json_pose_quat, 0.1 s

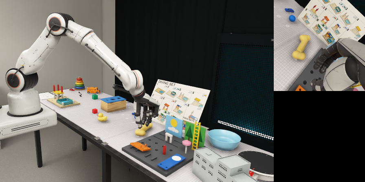R 505 -434 128, 0 1 -100, 98 18 0, 26, tips 21 42 176, 34 90 178, 9 90 178, -14 57 94, -30 56 85. Base. Camera -280 -1204 587, 67 70 -25, 73 -68 3
{"arm": {"position": [0.505, -0.434, 0.128], "rotation": [0.004, -0.639, -0.769, -0.001], "gripper": 0.026, "thumb": [0.021, 0.042, 0.176], "index": [0.034, 0.090, 0.178], "middle": [0.009, 0.090, 0.178], "ring": [-0.014, 0.057, 0.094], "little": [-0.030, 0.056, 0.085]}, "base": [0.000, 0.000, 0.000]}

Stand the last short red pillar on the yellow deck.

{"arm": {"position": [0.504, -0.488, 0.123], "rotation": [-0.001, -0.666, -0.746, 0.000], "gripper": 0.027}}
